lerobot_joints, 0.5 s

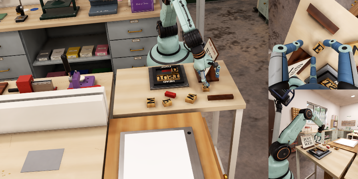R joints -21 24 82 18 64 86, 472 271 73, -11 33 -94, 27 -90 -35, 65, tips 0 -40 147, 35 20 146, -35 20 146. Torso joints 172. Base. Camera 1793 238 904, -80 -22 -55, -20 97 -10
{"j1.pos": -20.8, "j2.pos": 23.7, "j3.pos": 82.0, "j4.pos": 18.3, "j5.pos": 64.2, "j6.pos": 85.7, "grip.pos": 45, "thumb_x.pos": 0.0, "thumb_y.pos": -40.4, "thumb_z.pos": 146.5, "index_x.pos": 35.1, "index_y.pos": 20.1, "index_z.pos": 146.4, "middle_x.pos": -34.6, "middle_y.pos": 20.0, "middle_z.pos": 146.5, "t1.pos": 171.9, "forward.pos": 0.0, "left.pos": 0.0, "turn_left.pos": 0.0}

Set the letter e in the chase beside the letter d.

{"j1.pos": -21.6, "j2.pos": 24.1, "j3.pos": 81.8, "j4.pos": 17.4, "j5.pos": 63.4, "j6.pos": 85.9, "grip.pos": 46, "thumb_x.pos": 0.0, "thumb_y.pos": -40.4, "thumb_z.pos": 146.5, "index_x.pos": 35.5, "index_y.pos": 20.0, "index_z.pos": 146.4, "middle_x.pos": -35.3, "middle_y.pos": 20.7, "middle_z.pos": 146.4, "t1.pos": 171.9, "forward.pos": -0.2, "left.pos": 0.0, "turn_left.pos": 0.0}
